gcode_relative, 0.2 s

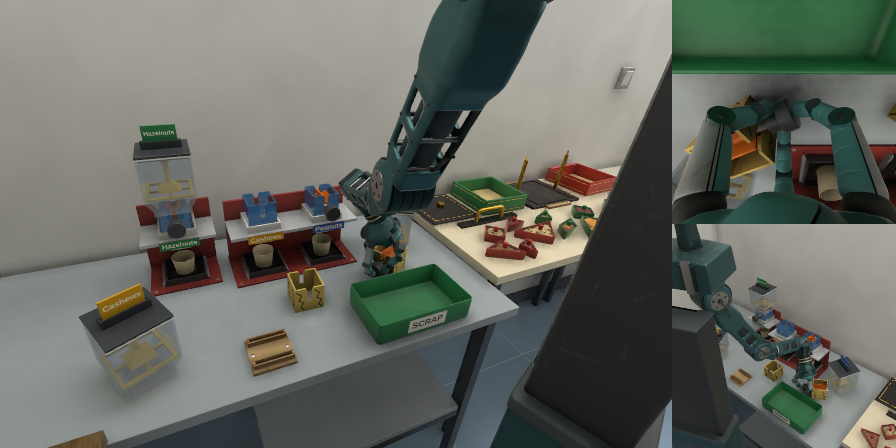R 363 -251 38, 0 0 -100, 79 62 0, 25, tips 0 -22 151, 17 10 151, -19 11 151. Base. Camera -94 402 611, 60 -64 -49, -71 -70 4

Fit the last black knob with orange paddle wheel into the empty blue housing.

G91 G1 X0.0 Y0.0 Z7.0 A0.0 B0.0 C0.0 S10.0
M100 (index) 0.9 0.4 0.8
